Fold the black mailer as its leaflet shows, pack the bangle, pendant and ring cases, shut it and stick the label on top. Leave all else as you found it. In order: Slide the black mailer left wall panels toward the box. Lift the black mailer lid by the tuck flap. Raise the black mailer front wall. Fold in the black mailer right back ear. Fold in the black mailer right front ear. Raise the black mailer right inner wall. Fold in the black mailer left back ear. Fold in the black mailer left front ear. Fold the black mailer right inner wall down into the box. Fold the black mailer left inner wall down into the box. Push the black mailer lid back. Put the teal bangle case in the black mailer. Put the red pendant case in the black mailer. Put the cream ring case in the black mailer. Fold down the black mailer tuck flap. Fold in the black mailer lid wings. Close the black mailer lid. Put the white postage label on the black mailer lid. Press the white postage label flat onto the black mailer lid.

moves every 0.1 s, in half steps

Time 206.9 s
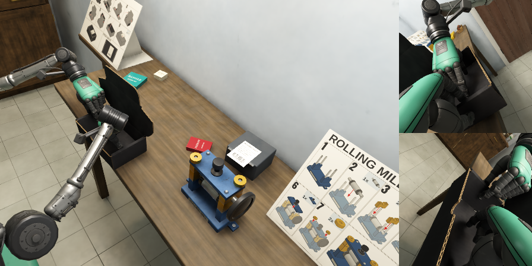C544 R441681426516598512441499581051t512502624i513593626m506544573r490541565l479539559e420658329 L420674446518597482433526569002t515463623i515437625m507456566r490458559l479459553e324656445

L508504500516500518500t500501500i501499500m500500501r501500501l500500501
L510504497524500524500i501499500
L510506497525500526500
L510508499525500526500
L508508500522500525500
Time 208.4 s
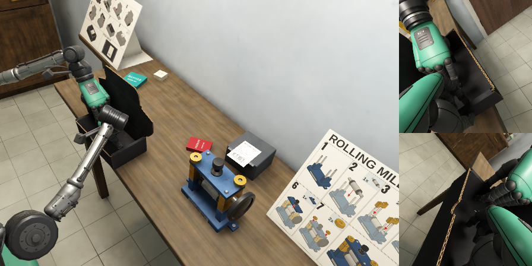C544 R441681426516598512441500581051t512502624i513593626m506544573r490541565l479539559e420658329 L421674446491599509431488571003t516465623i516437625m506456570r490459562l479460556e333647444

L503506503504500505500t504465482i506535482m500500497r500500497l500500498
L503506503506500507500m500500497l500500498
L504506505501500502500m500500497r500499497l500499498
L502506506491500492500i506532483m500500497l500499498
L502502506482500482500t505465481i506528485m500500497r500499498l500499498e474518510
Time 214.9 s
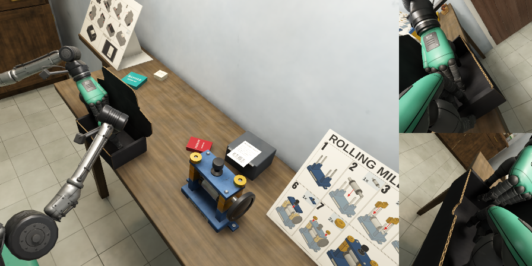C544 R441681426516598512441500581051t512503624i513593626m506544573r490541565l479539559e420658329 L421674446503600500430503572008t515470624i515436625m507457574r490460566l478461559e329651445

R506506500498500499500 L499532504t500509500
R506498505503498495500 L497522505i500495500m499500503
R507496510511494486500 L495500506499500504500
R508496519517492480500 L495474506m499501506
R510500520520490475500t500499500i500501500m500500501r500500502l500500501 L499444504m500500505
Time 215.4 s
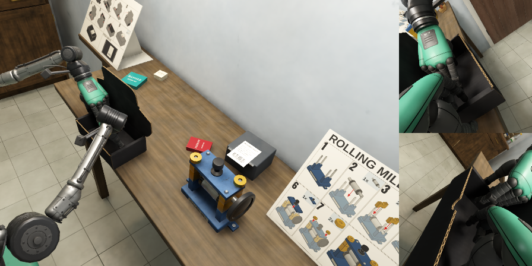C544 R443681428523596518439500579055t515500624i515594626m506544573r490541565l479539559e420659328 L421674447500600500430500572022t515479624i515427625m506457574r490460566l478461559e330650446

R510500518522488475500 L500416500
R506500513517492480500 L499432498500498500500m500499500
L498470499
Lm500500499
hold
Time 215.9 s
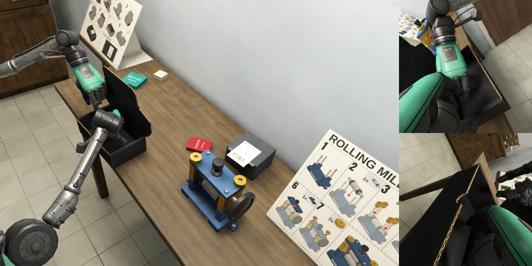C544 R445680431534589530435500576056t515499624i515596626m506544574r490541566l479539560e419661326 L421661447500600500430500571022t515479624i515427625m506456575r490460566l478461559e332644447

R501500504503498497500 L499496502500494500500
R505500509509496489500 L494488508498480501500
R510504514514492483500 L488484516498468501500
R511506517518492482500 L485486519496464499500
R511506517514492485500 L487486519498462499500
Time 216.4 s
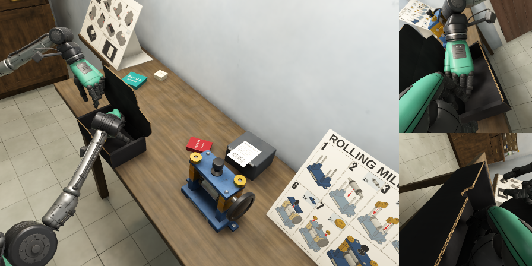C544 R447680434541583539432500573056t515499624i515596626m506544574r490541566l479539560e419662325 L419659449500600498418501557022t515479624i515427625m506457574r490460566l478461559e328646449

R510504514510496491500 L487486519498462501500
R513504517 L487484519498462501500
R523504527500506500500 L485484519496462499500
R527500536500508500500 L485484519496462499500
R530500539500510500500 L485486521496462501500
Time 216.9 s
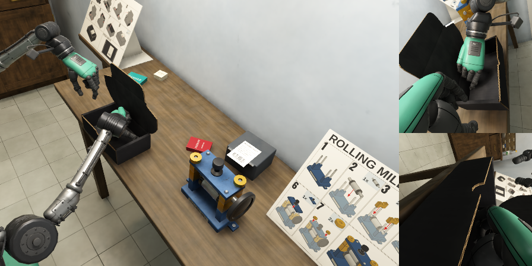C544 R452681440544580541432499574056t515499624i515596626m506544574r490541566l479539560e418660329 L416655454502600496404503527022t515479624i515427625m506457574r490460566l478461559e321648451

R530500537500510500500 L487484519498462501500
R529500535500510500500 L487484519498462501500
R526500532 L487484519498462501500
R523500527501504498500 L485484519498462501500
R510492512 L486484517498462501500
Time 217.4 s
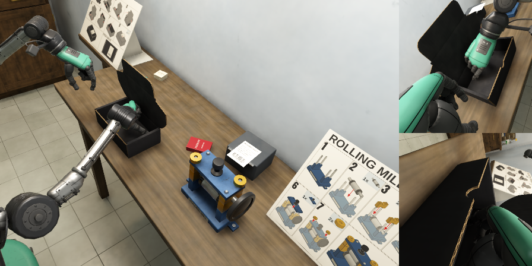C544 R459681448547580538437499578056t515499624i515596626m506544574r490541566l479539560e417654339 L412651459503600494400503494022t515479624i515427625m506457574r490460566l478461559e316648453

R487474491500502500500 L484484517498462501500
R472450475 L486484517498462499500
R464428469 L486482517498464499500
R466418470500502500500 L488486516498470501500
R471418471499506504500 L492492509498482501500
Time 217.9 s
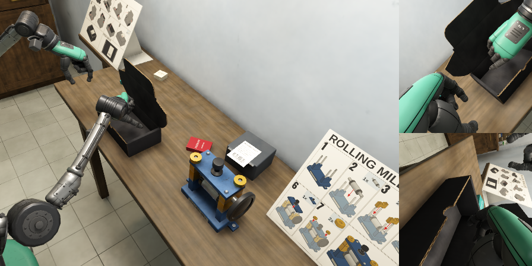C544 R453668444548579538438499579056t515499624i515596626m506544574r490541566l479539560e419654334 L409647463505600493407502463022t515479624i515427625m506457574r490460566l478461559e314647454

R479430471498514509500
R491452469500522515500
R499472469499528519500
R505484467498532521500
R507486469499534523500
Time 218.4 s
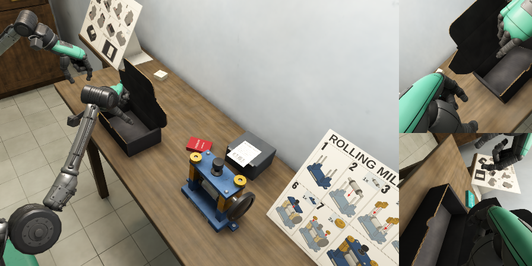C544 R450657436543585529455493589056t515499624i515596626m506544574r490541566l479539560e422654330 L409647463505600493408502461022t515479624i515427625m506457574r490460566l478461559e314647454

R505488469501536523500
R505486469500536521500
R505488467498534521500
R507486467499534523500 L500498500
R507488469501534523500
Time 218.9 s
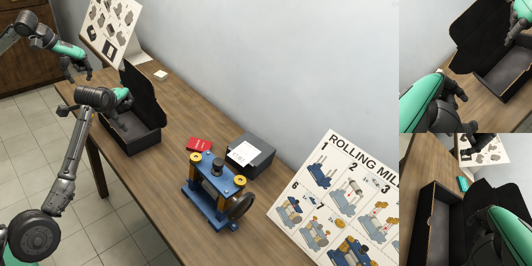C544 R451654427533593517485487598056t515499624i515596626m506544574r490541566l479539560e422655327 L409647463505600493408502461022t515479624i515427625m506457574r490460566l478461559e314647454

R507488469500536521500
R507488469498536521500 L500500500
R507486467498534521500
R507486467499534523500
R507488467498534521500
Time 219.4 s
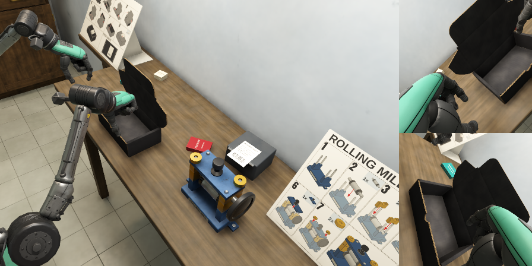C544 R453651419518598509518487598056t515499624i515596626m506544574r490541566l479539560e422656325 L409647464505600493408502461022t515479624i515427625m506457574r490460566l478461559e314647454

R507488467500534521500
R507488467500534521500
R507488467499536523500
R507488467499534523500
R507488467498534521500
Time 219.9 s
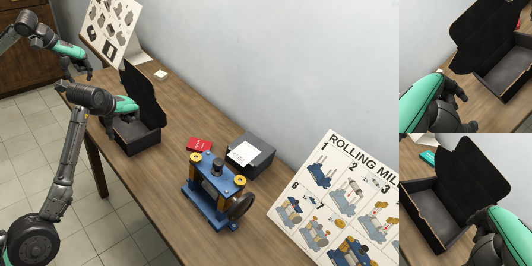C544 R454648410501600506548494587056t515499624i515596626m506544574r490541566l479539560e423656324 L409647464505600493408502461022t515479624i515427625m506457574r490460566l478461559e314647454

R506490471499528517500
R504494484499516511500
hold
hold
R498500501
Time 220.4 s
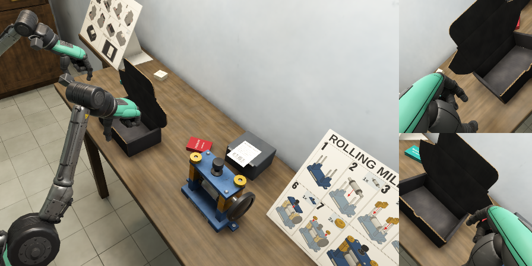C544 R454647407493600506559499580056t515499624i515596626m506544574r490541566l479539560e423656324 L409647464505600493408502461022t515479624i515427625m506457574r490460566l478461559e314647454

hold
L498498499
L497496497
L494496495
L497496497
hold
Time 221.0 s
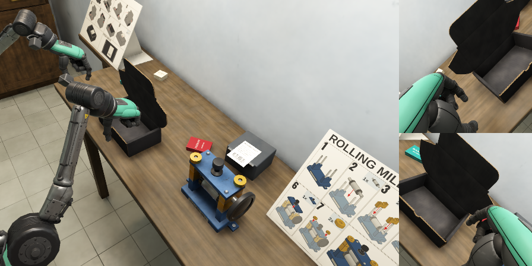C544 R454647407493600506559499580056t515499624i515596626m506544574r490541566l479539560e423656324 L408646463505600493408502461022t515479624i515427625m506457574r490460566l478461559e314647454

hold
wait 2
R499498496 B501500500
R496498495 B502501500
R496500493 B504502500
R495500491 B505503500
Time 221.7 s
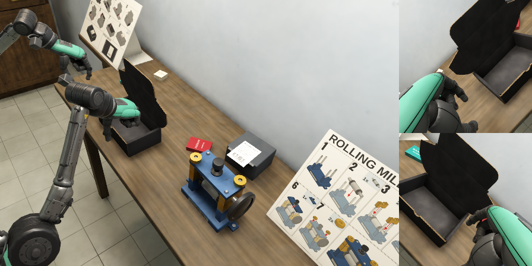C544 R454647406493600506559499580056t515499624i515596626m506544574r490541566l479539560e423656324 L409646464505600493408502461022t515479624i515427625m506457574r490460566l478461559e314647455

R494500487 B506503500
R493500483 B508504500
R490500480 B509504500
R490498480 B510505500
R490500480 B511505500
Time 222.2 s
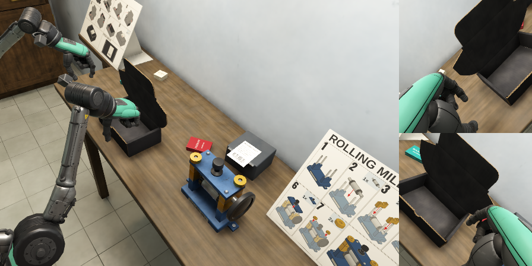C544 R454647407493600506559499580056t515499624i515596626m506544574r490541566l479539560e425658325 L411646468505600493408502461022t515479624i515427625m506457574r490460566l478461559e316647459

R488498474 B513506500
R488500472 B513506500
R488500472 L500500500 B514507500
R485500471500500500500 B514507500
R485498469 B515507500
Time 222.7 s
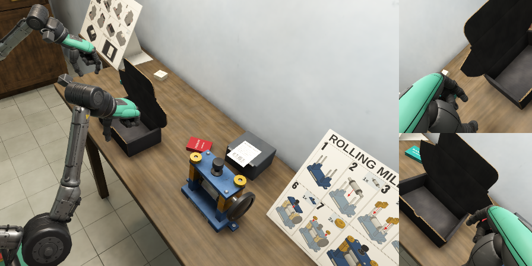C544 R454647407494600507559498580056t515499624i515596626m506544574r490541566l479539560e428661327 L414646474505600493408502461022t515479624i515427625m506457574r490460566l478461559e319647466

R485500469 B516507500
R484498467 B517508500
R484500467 B517508500
R485500469 B516508500
R484498467 B516508500
